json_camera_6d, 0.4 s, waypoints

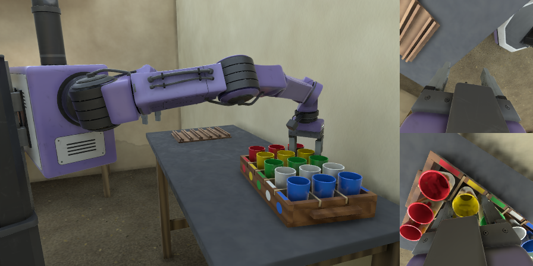R 342 73 919, 10 94 34, 81 12 -57, 68. L -227 -61 1336, 3 97 24, -58 21 -79, 74. Base. Camera 384, -3 -97 -24
{"right": {"position": [0.342, 0.073, 0.919], "rotation": [0.573, -0.331, 0.749, 0.813, 0.118, -0.570], "gripper": 0.068}, "left": {"position": [-0.227, -0.061, 1.336], "rotation": [0.816, 0.116, -0.567, -0.578, 0.212, -0.788], "gripper": 0.074}, "base": [0.000, 0.000, 0.000]}

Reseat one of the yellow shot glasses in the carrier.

{"right": {"position": [0.335, 0.019, 0.884], "rotation": [0.576, -0.307, 0.758, 0.813, 0.119, -0.570], "gripper": 0.068}, "left": {"position": [-0.227, -0.061, 1.336], "rotation": [0.816, 0.116, -0.567, -0.578, 0.212, -0.788], "gripper": 0.074}, "base": [0.000, 0.000, 0.000]}
